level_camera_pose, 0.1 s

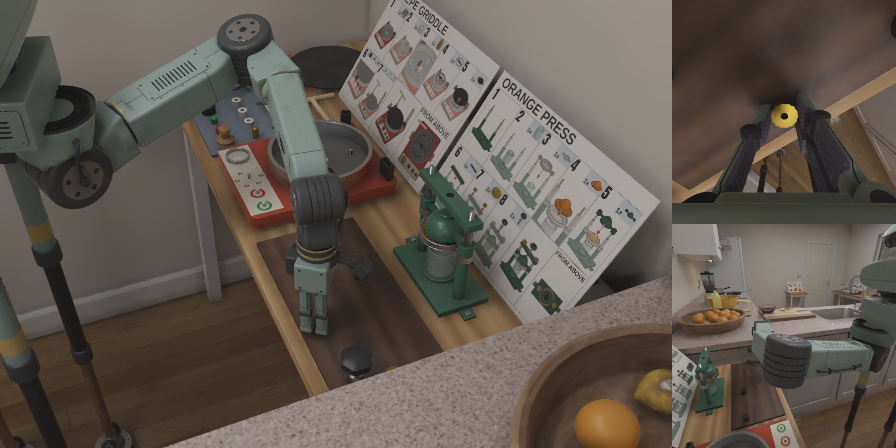R -21 914 827, 0 100 0, -23 0 -97, 28. Base. Camera 947, 1 65 76, 100 -1 0
R495729457500600500477500403028 B500500500

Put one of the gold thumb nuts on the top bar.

R496722458500600500479500402011
